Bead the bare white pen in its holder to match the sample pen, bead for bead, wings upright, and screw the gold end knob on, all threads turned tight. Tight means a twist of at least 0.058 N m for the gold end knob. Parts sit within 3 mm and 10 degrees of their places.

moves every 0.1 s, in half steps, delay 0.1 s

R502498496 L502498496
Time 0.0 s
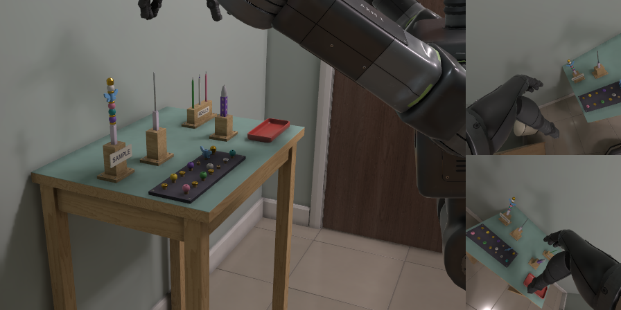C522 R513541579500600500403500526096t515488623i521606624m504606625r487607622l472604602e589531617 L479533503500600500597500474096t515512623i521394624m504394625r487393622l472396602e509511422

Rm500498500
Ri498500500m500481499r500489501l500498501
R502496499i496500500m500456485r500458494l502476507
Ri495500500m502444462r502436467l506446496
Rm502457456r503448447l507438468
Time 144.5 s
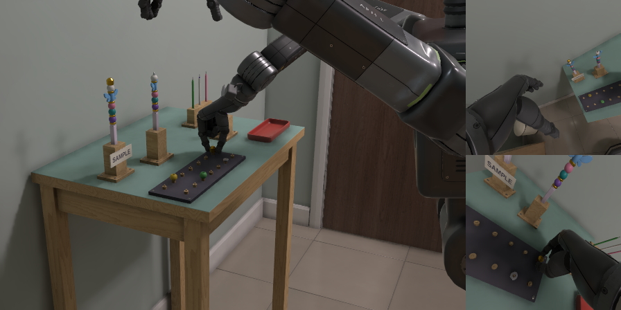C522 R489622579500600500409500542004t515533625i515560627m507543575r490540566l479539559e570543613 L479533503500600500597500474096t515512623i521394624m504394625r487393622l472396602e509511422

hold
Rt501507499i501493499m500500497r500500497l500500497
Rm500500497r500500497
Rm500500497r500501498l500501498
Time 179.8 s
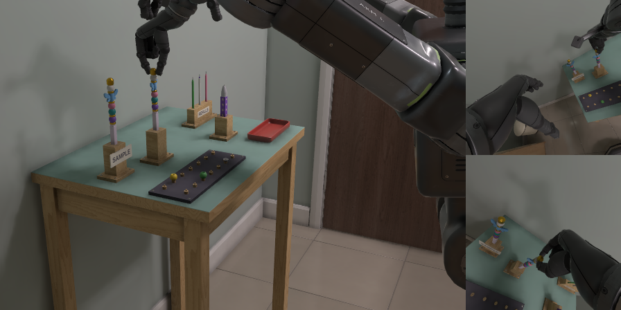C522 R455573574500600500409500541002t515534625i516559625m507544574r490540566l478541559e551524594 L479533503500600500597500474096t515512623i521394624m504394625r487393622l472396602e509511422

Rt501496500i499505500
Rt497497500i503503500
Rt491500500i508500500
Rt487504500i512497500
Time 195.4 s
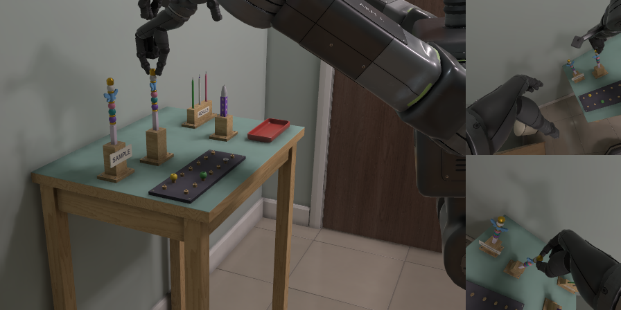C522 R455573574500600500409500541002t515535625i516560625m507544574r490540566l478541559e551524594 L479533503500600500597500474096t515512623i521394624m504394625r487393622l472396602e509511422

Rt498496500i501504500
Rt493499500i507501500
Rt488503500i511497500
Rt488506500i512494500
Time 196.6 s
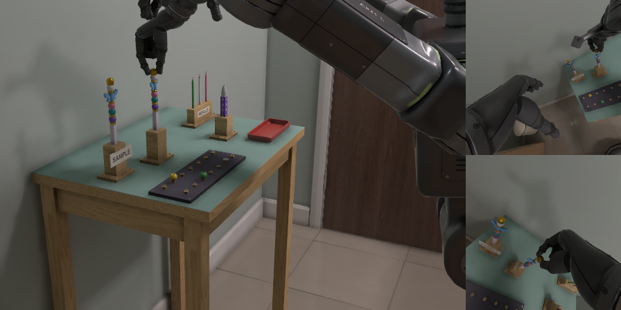C522 R455573574500600500409500541000t505539625i524556625m507544574r490540566l478541559e551524594 L479533503500600500597500474096t515512623i521394624m504394625r487393622l472396602e509511422

Rt509504498i496497498
Rt509505498i496496498
Rt508506498i496495498
Rt507507498
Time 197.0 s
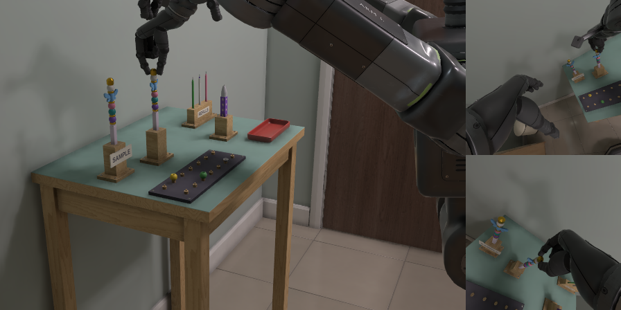C522 R455573574500600500409500541001t511535625i519559625m507544574r490540566l478541559e551524594 L479533503500600500597500474096t515512623i521394624m504394625r487393622l472396602e509511422

hold
Rt503498500i499503500
Rt502495500i499505500
Rt500495500i500505500
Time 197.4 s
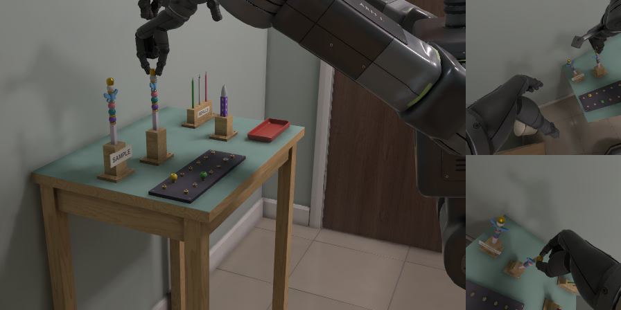C522 R455573574500600500409500541003t515534625i516560626m507544574r490540566l478541559e551524594 L479533503500600500597500474096t515512623i521394624m504394625r487393622l472396602e509511422

Rt494497500i504503500
Rt489502500i510499500
Rt487505500i512495500
Rt491507500i508493500
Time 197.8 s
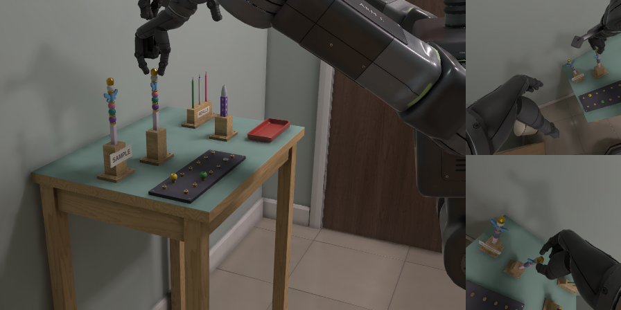C522 R455573574500600500409500541009t511530625i520565626m507544574r490540566l478541559e551524594 L479533503500600500597500474096t515512623i521394624m504394625r487393622l472396602e509511422

Rt498507499i502493499
Rt504508499i497492499
Rt507508499i496492498
Rt506504500i496495499
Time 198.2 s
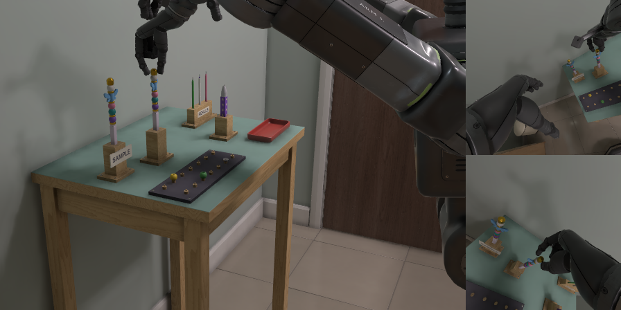C522 R455573574500600500409500541000t504539624i527556625m507544574r490540566l478541559e551524594 L479533503500600500597500474096t515512623i521394624m504394625r487393622l472396602e509511422

Rt506503500i497497499
Ri497497499
Rt507503499i496497499
Rt508504498i496497498
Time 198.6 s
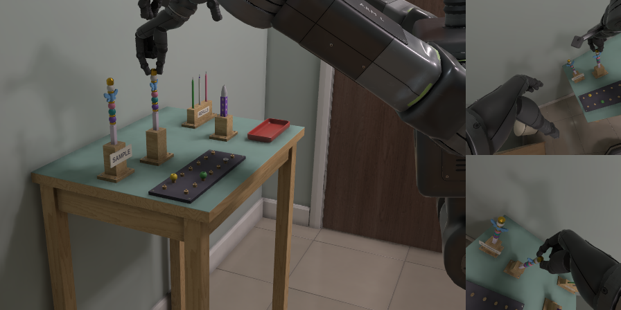C522 R455573574500600500409500541000t506538625i524556626m507544574r490540566l478541559e551524594 L479533503500600500597500474096t515512623i521394624m504394625r487393622l472396602e509511422

Rt509504498i495497498
Rt510505498i496496498
hold
Rt508507498
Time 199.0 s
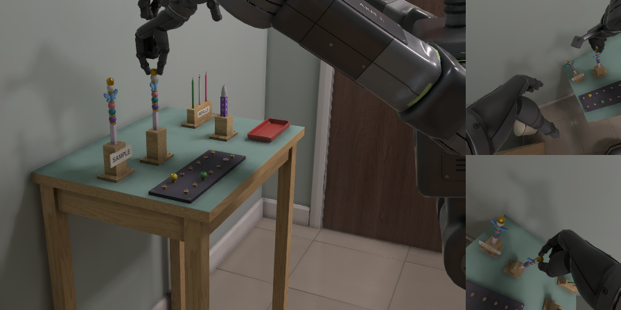C522 R455573574500600500409500541001t510535624i518559625m507544574r490540566l478541559e551524594 L479533503500600500597500474096t515512623i521394624m504394625r487393622l472396602e509511422

Rt504499500i498502500
Rt504496500i499505500
Rt503495500i499506500
Rt498497500i503504500
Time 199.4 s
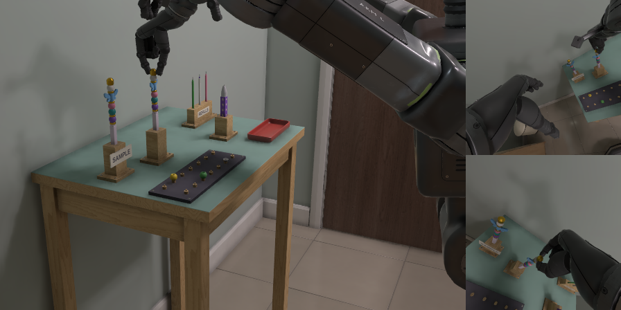C522 R455573574500600500409500541005t515533625i516561625m507544574r490540566l478541559e552524594 L479533503500600500597500474096t515512623i521394624m504394625r487393622l472396602e509511422

Rt491500500i508500500
Rt487504500i511496500
Rt488506500i510494500
Rt495507500i505494500
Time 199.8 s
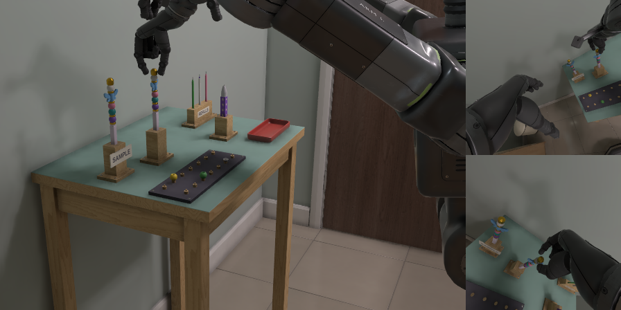C522 R455573574500600500409500541008t508531625i523564626m507544574r490540566l478541559e551524594 L479533503500600500597500474096t515512623i521394624m504394625r487393622l472396602e509511422

Rt502508499i499493499
Rt506509499i495492498
Rt507506500
Rt506503500i497496499
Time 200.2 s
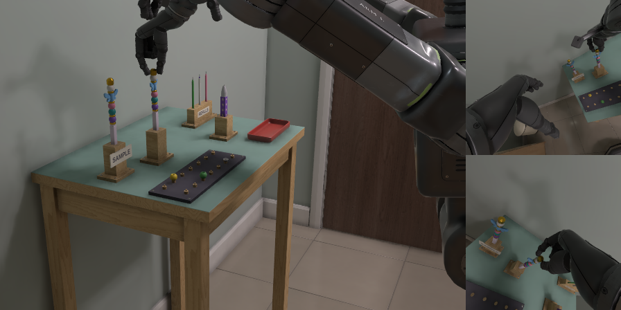C522 R455573574500600500409500541000t505540624i526556625m507544574r490540566l478541559e551524594 L479533503500600500597500474096t515512623i521394624m504394625r487393622l472396602e509511422

Ri497497499
Rt507503499i497497499
Rt508503498i496497498
Rt509503498i496497498
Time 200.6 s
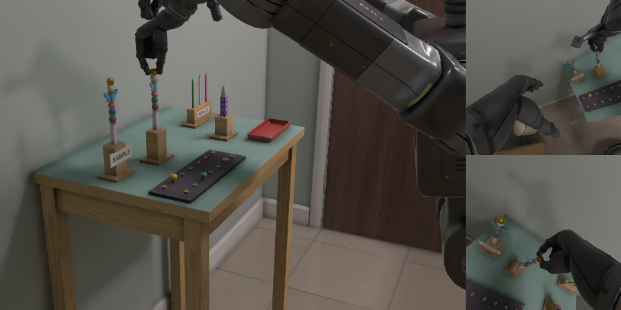C522 R455573574500600500409500541000t506538625i523557625m507544574r490540566l478541559e551524594 L479533503500600500597500474096t515512623i521394624m504394625r487393622l472396602e509511422

Rt509504498i495496498
Rt509506499i496496499
hold
Rt505500500i498502500
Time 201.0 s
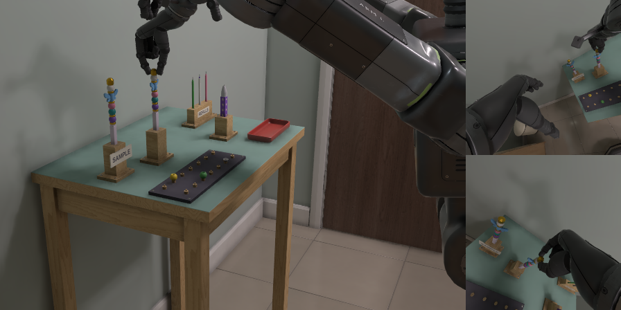C522 R455573574500600500409500541002t511535624i517559625m507544574r490540566l478541559e551524594 L479533503500600500597500474096t515512623i521394624m504394625r487393622l472396602e509511422

Rt505497500i499504500
Rt504495500i498506500
Rt500496500i500504500
Rt494499500i506502500
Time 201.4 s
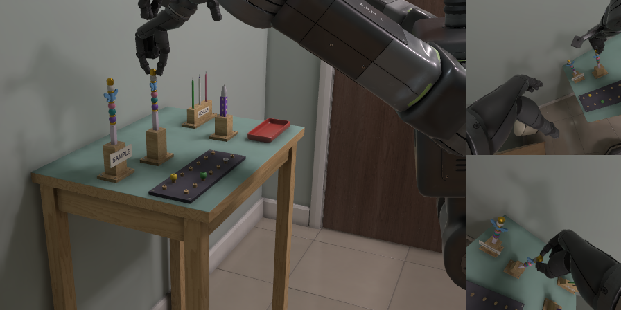C522 R455573574500600500409500541006t516532625i515563626m507544574r490540566l478541559e552524594 L479533503500600500597500474096t515512623i521394624m504394625r487393622l472396602e509511422

Rt489503500i511497500
Rt488506500i512494500
Rt492507500i507493500
Rt499507499i501493499
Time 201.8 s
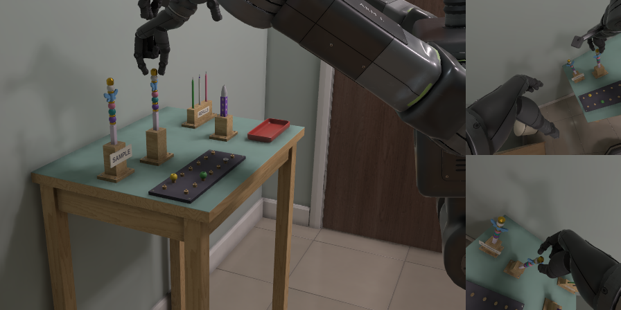C522 R455573574500600500409500541006t506532625i525562626m507544574r490540566l478541559e551524594 L479533503500600500597500474096t515512623i521394624m504394625r487393622l472396602e509511422

Rt504508499i496492498
Rt506508499i495492498
Rt506504500i496496499
hold
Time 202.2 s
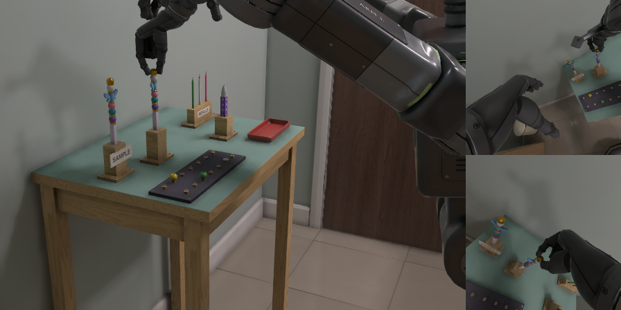C522 R455573574500600500409500541000t505539624i525555625m507544574r490540566l478541559e551524594 L479533503500600500597500474096t515512623i521394624m504394625r487393622l472396602e509511422

Rt507503500
Rt507503499i497497499
Rt508503498i496497498
Rt509504498i496497498
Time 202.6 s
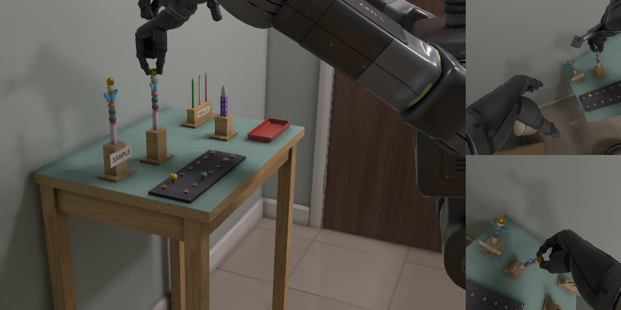C522 R455573574500600500409500541000t506538625i523556626m507544574r490540566l478541559e551524594 L479533503500600500597500474096t515512623i521394624m504394625r487393622l472396602e509511422

Rt509504498i496497498
Rt509505499i496496499
Ri497496499
Rt506505499i499497499
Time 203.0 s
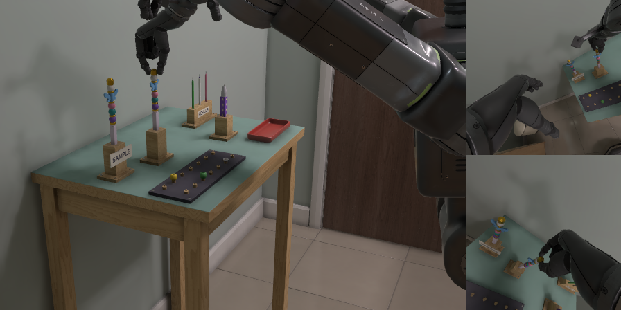C522 R455573574500600500409500541001t509535624i518558625m507544574r490540566l478541559e551524594 L479533503500600500597500474096t515512623i521394624m504394625r487393622l472396602e509511422

Rt504500499i500502499
Rt504496500i500506500
Rt503496500
hold
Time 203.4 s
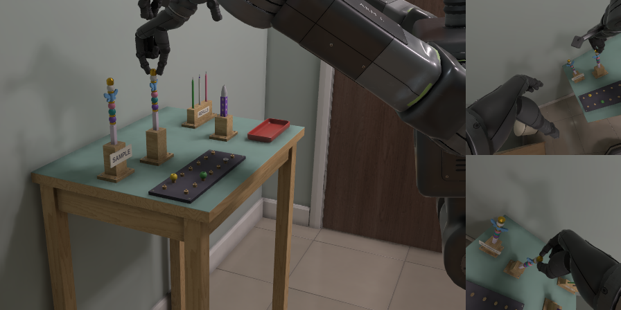C522 R455573574500600500409500541004t513533624i516561625m507544574r490540566l478541559e552524594 L479533503500600500597500474096t515512623i521394624m504394625r487393622l472396602e509511422

Rt501498500
Ri499501500
Rt499500500i499500500
Rt500499500
Rl500499500
Rt501499500
R502494499t501496500i500504500
R502488499
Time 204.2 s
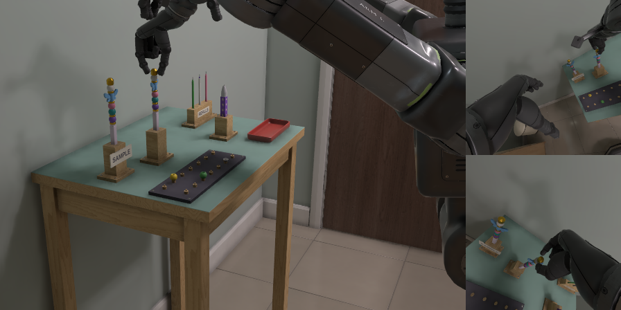C522 R455573574500600500409500542010t514529624i515565625m507544574r490540566l478540559e551524594 L479533503500600500597500474096t515512623i521394624m504394625r487393622l472396602e509511422

R498480494
R490480483
R484490477
R486512480
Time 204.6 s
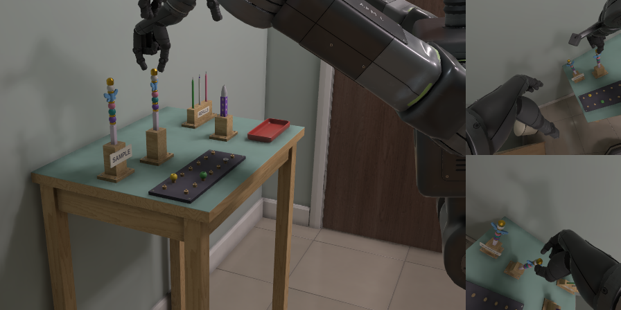C522 R454571572500600500409500541016t515526624i516568625m507544574r490540566l478540559e550523592 L479533503500600500597500474096t515512623i521394624m504394625r487393622l472396602e509511422

R492530489
R498540494
R502536499
R502524499
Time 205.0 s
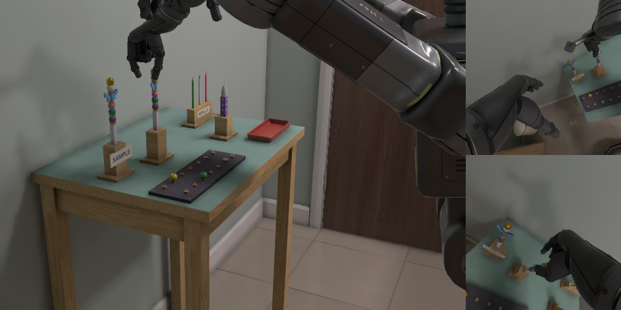C522 R452576570500600500409500542016t515525624i516569625m507544574r490540566l478540559e548526590 L479533503500600500597500474096t515512623i521394624m504394625r487393622l472396602e509511422

R502512499
R502504499
R500500500
R498498501
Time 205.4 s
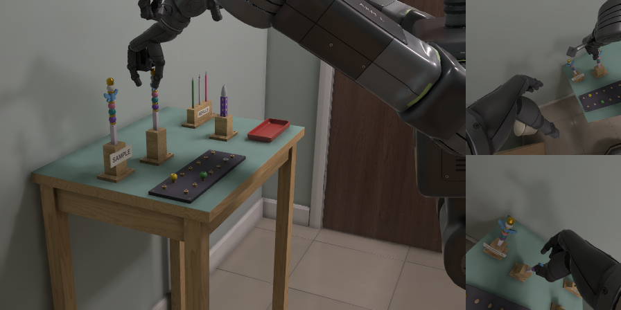C522 R451580570500600500409500541016t515525624i516569625m507544574r490540566l478540559e547527591 L479533503500600500597500474096t515512623i521394624m504394625r487393622l472396602e509511422

R496496501
R496496501
hold
R500498500
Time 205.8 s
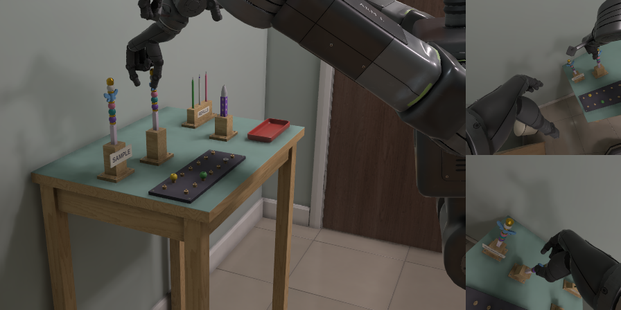C522 R450580570500600500409500542017t515525624i516569625m507544574r490540566l478540559e547528590 L479533503500600500597500474096t515512623i521394624m504394625r487393622l472396602e509511422

R500498500
hold
hold
Rt500502500
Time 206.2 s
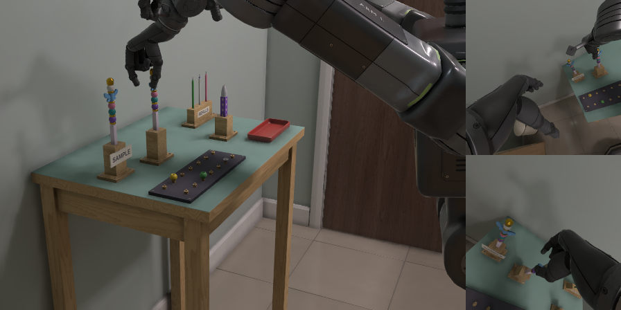C522 R450580570500600500409500541017t515524624i516569625m507544574r490540566l478540559e547528590 L479533503500600500597500474096t515512623i521394624m504394625r487393622l472396602e509511422

R503496498
R506494498
R508488497
R506482498
R503472498
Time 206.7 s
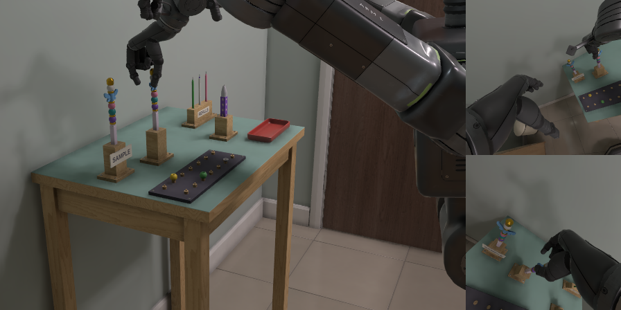C522 R451579570500600500409500541016t515526625i516569625m507544574r490540566l478540559e547527591 L479533503500600500597500474096t515512623i521394624m504394625r487393622l472396602e509511422

R503462498499500498500t500499500
R506456501
R514464510500500500500
R522474516
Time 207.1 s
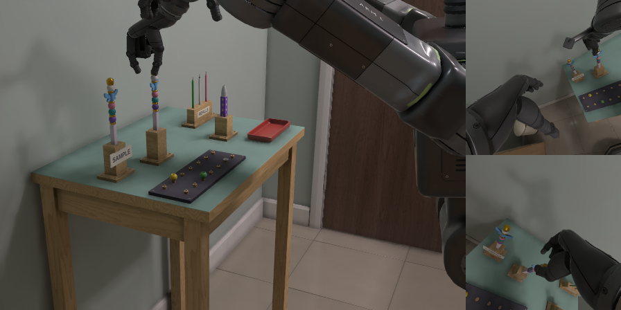C522 R452572570501600500409501541016t515525625i516569625m507544574r490540566l478540559e548525590 L479533503500600500597500474096t515512623i521394624m504394625r487393622l472396602e509511422

R522486514
R515494511
R508498504
hold
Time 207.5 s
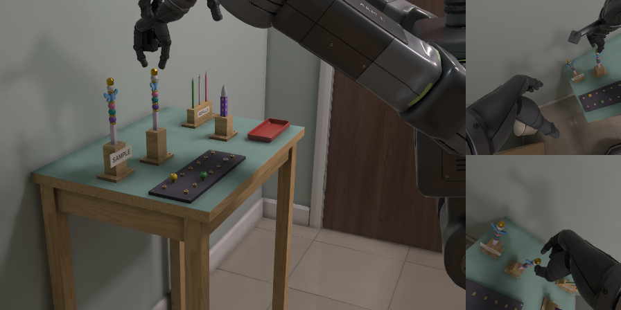C522 R455569573500600500409500541016t515525625i516569625m507544574r490540566l478540559e551523593 L479533503500600500597500474096t515512623i521394624m504394625r487393622l472396602e509511422

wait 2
Ri499501500
Rt500494501i499508501
Rt500481502i499521502
Rt500470500i500531499
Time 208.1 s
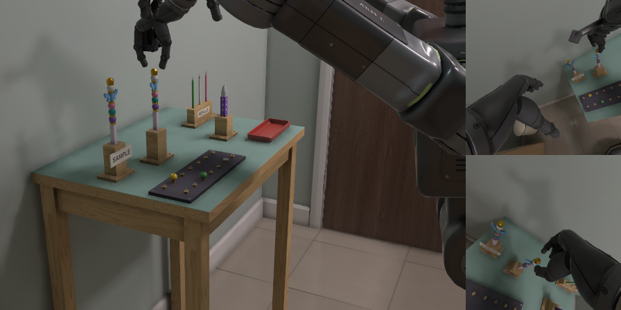C522 R455569573500600500409500542021t515522625i515573626m507544574r490540566l478540559e551523593 L479533503500600500597500474096t515512623i521394624m504394625r487393622l472396602e509511422

Rt500470498i501525498
Rt500479496i501517496
hold
hold
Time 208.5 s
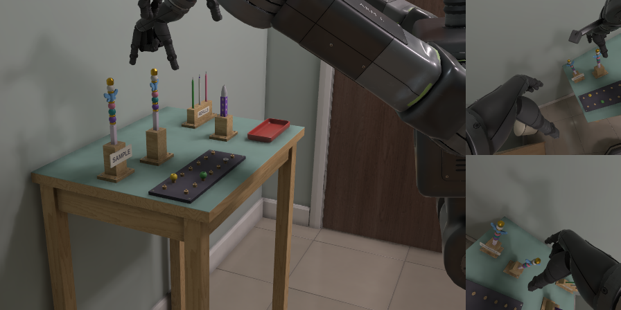C522 R455569573500600500409500542069t515490624i515603625m507544574r490540566l478540559e551523593 L479533503500600500597500474096t515512623i521394624m504394625r487393622l472396602e509511422

Rt500499500
hold
Rt500502501i500501500
R502498499500496500500t500512501i500495500
R502498499500490500500t500511501i500489500
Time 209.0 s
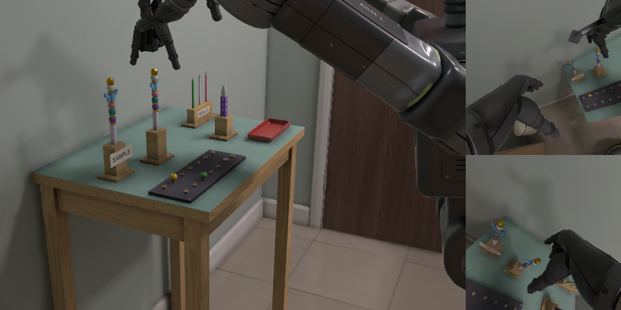C522 R455569573500600500409500541070t515488623i515601625m507544574r490540566l478540559e551523593 L479533503500600500597500474096t515512623i521394624m504394625r487393622l472396602e509511422

R502498499500486500500t500512501i500488498
R502498499500486500500t501508501i500489491
R503500498500486500500t500505499i500488483
R502502499500486500500i501489485
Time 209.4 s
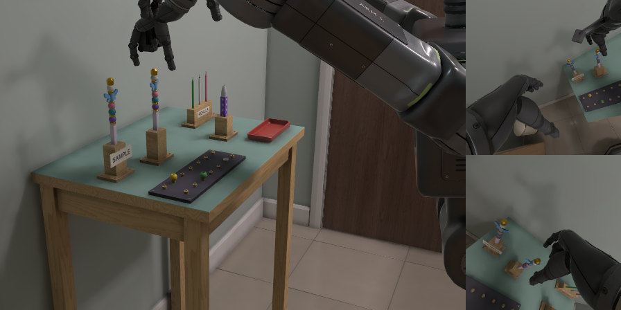C522 R455569573501600500406500534048t515502626i515587623m507544574r490540566l478540559e552524595 L479533503500600500597500474096t515512623i521394624m504394625r487393622l472396602e509511422

R502502499500486500500t500504494i501490491
R503502500500486500500t500509487i501490497
R502502499500486503500t501511483i501494499
R502504499500486503500t501510487i501495500
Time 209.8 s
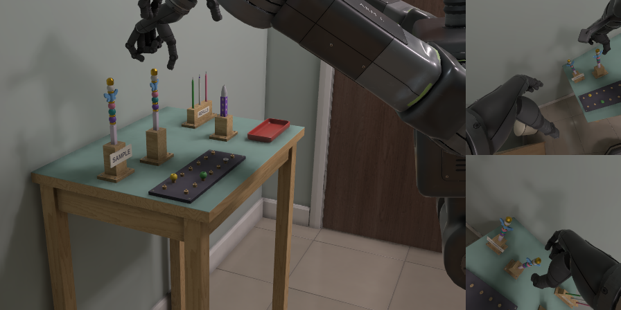C522 R455570574501600500403501524035t516508620i516573608m507544574r490540566l478540559e553526596 L479533503500600500597500474096t515512623i521394624m504394625r487393622l472396602e509511422

R502504499500486500500t501510493i500496500
R502506499500486500500t501510497i500497500
R502506499500486500500t500504499
R502506499500486500500t500500499i501497499m500500498r500500498l501500499
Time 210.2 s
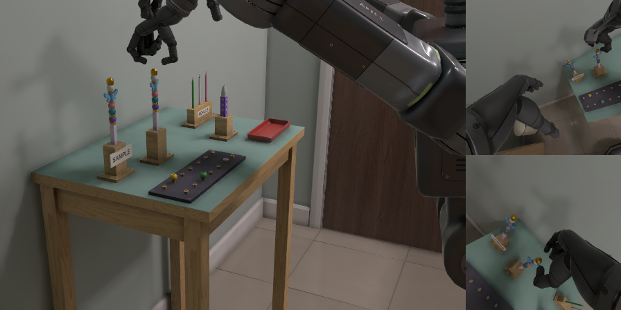C522 R455572574500600500401500513019t517521607i517567608m507544574r490540566l478540559e553528598 L479533503500600500597500474096t515512623i521394624m504394625r487393622l472396602e509511422

R502506499500486500500t500498500i500499500m499500500r500500501l501499500
R503508500500486500500t501503500r500500501
R503510500500486500500r500500501
R500510500500486500500t501505500i500501500
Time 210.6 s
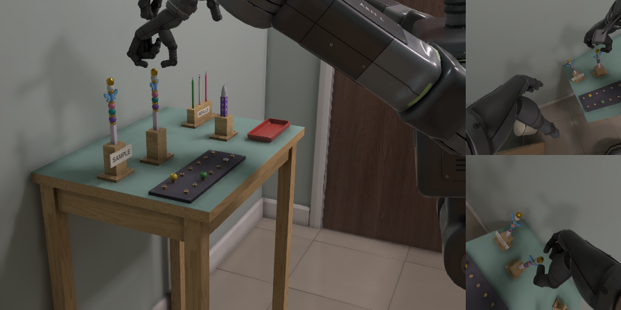C522 R455574574500600500400500503017t517523606i518566607m506544573r490540566l479539559e554530599 L479533503500600500597500474096t515512623i521394624m504394625r487393622l472396602e509511422

R502510499500486500500t499501500i500499500
R502510499500486500500t500502500i500501500
R502508499500490500500t500501500
R502502499i500501500e499498498
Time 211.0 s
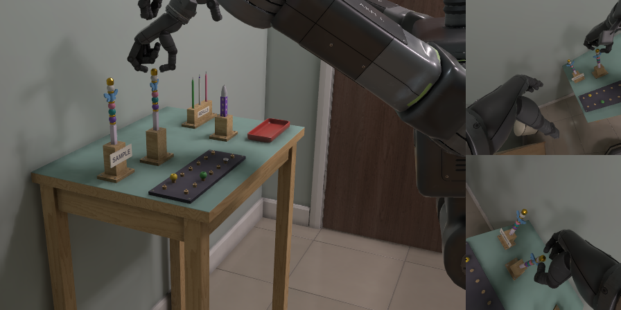C522 R455577574500600500400500493014t517526606i518566608m506544574r490540566l479539559e554533600 L479533503500600500597500474096t515512623i521394624m504394625r487393622l472396602e509511422

hold
hold
hold
hold
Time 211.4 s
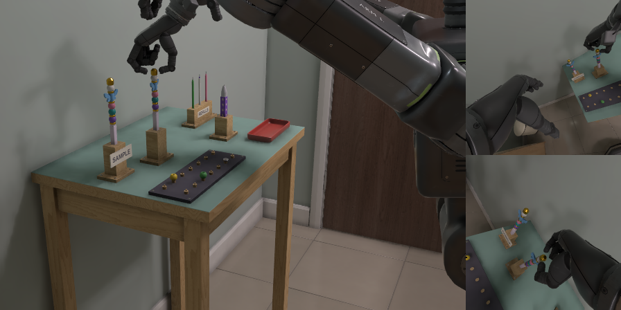C522 R455577574500600500400500491013t517528606i518567608m506544574r490540566l479539559e554533600 L479533503500600500597500474096t515512623i521394624m504394625r487393622l472396602e509511422

Rt500503500i500497500
Rt500505500i500495500
hold
Ri501495500
Ri501495500
Rt500501500i501495500
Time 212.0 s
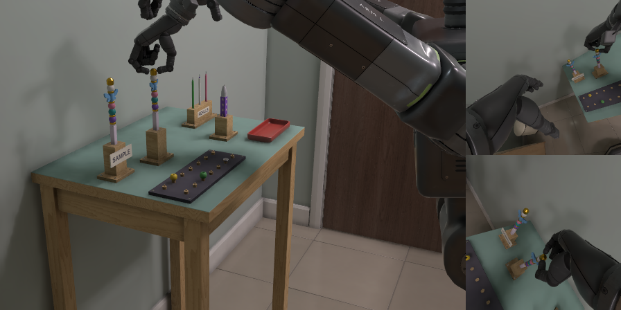C522 R455577574500600500400500491006t518532606i518562608m506544574r490540566l479539559e554533600 L479533503500600500597500474096t515512623i521394624m504394625r487393622l472396602e509511422

Ri500497500
Rt500502498i500497498r500500499
Rt501507496i501493495m501500497r500500497l500500498
Rt501510495i502490494l501500497
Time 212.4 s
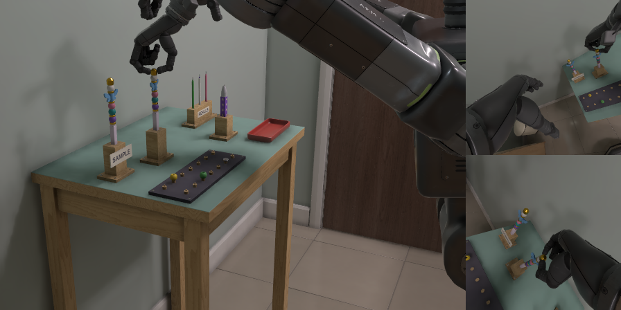C522 R455577574500600500400500491004t517532606i518559608m506544574r490540566l479539559e554533600 L479533503500600500597500474096t515512623i521394624m504394625r487393622l472396602e509511422

Ri502491495m500500497r500500497
Rt501510496i502489495m500500497r500500497l501501497
Rm500500497r500500497
Rt501510495m500500497r500500497l500500498
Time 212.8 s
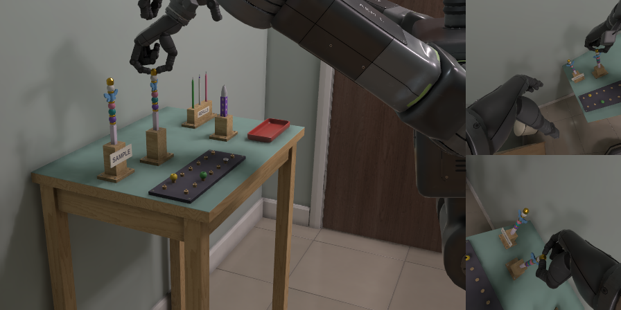C522 R455577574500600500400500491003t518534606i519559608m506544570r490540562l479539556e554533600 L479533503500600500597500474096t515512623i521394624m504394625r487393622l472396602e509511422

Ri502489494m500500497r500500497l500500498
hold
Rm500500497r500501497l500501498
R502498499500502500500
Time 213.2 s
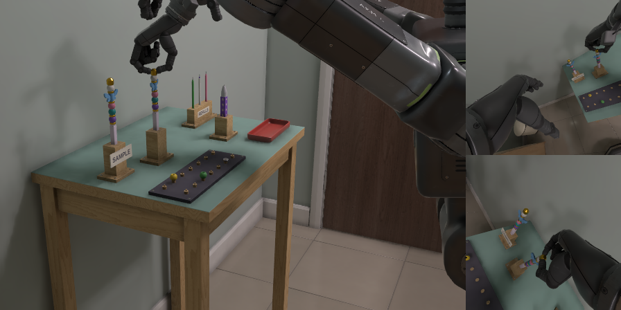C522 R455577574500600500400500491003t518534606i518558608m506544566r490540559l479540553e554533600 L479533503500600500597500474096t515512623i521394624m504394625r487393622l472396602e509511422

R502498499500512500500
R503498498501524502500m500501498r499501499l500501499
R503498498501530502500
R503498498500530500500
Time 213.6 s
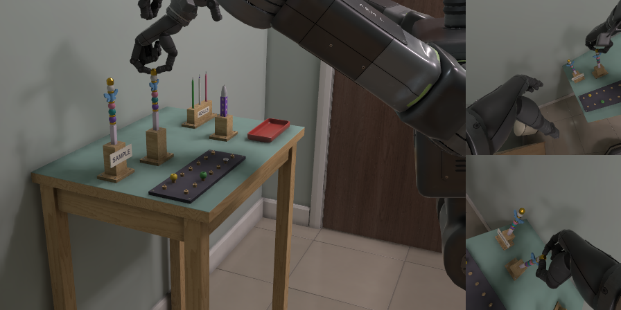C522 R455577574500600500400500502003t518534606i518558608m506545563r490541557l479541552e554532600 L479533503500600500597500474096t515512623i521394624m504394625r487393622l472396602e509511422

R502498499500530500500r500502499l500501499
R502498499500530500500
R503498498502530499500
R503498498502530499500
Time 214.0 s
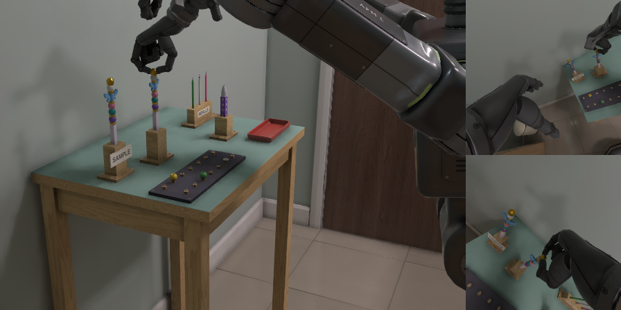C522 R455577574499600500403500524003t517534606i518559608m506545563r490543556l478542551e553529598 L479533503500600500597500474096t515512623i521394624m504394625r487393622l472396602e509511422

R503498498500530500500
R503500498500530500500
R503500498500530500500
R503498498500530500500
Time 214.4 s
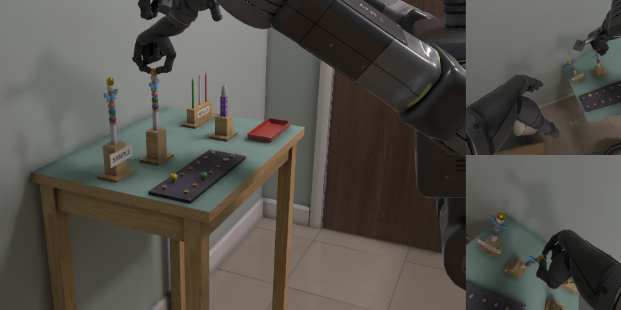C522 R455577574499600500411499545003t517534606i518559608m506545563r490543556l478542551e551526595 L479533503500600500597500474096t515512623i521394624m504394625r487393622l472396602e509511422

R503498498502530499500
R503500498502528499500
R503500498500520500500
R502498499499514498500
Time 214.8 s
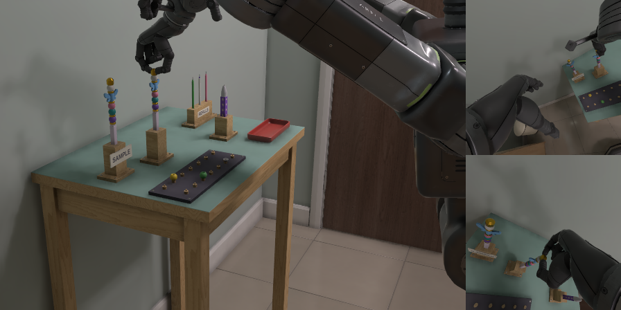C522 R455577574499600500421499562003t516534606i518559608m506545563r490543556l478542551e549525591 L479533503500600500597500474096t515512623i521394624m504394625r487393622l472396602e509511422

R502498499499510498500
R503500498500510500500
R504500499500510500500
R503500498500512500500
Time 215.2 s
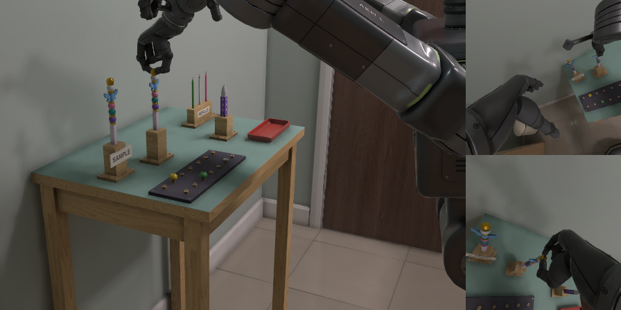C522 R455577574500600500426500568003t516534606i518559608m506545563r490543556l478542551e547524589 L479533503500600500597500474096t515512623i521394624m504394625r487393622l472396602e509511422

R503500498500520500500
R503500498500524500500
R503500498500520500500
R503500498500514500500
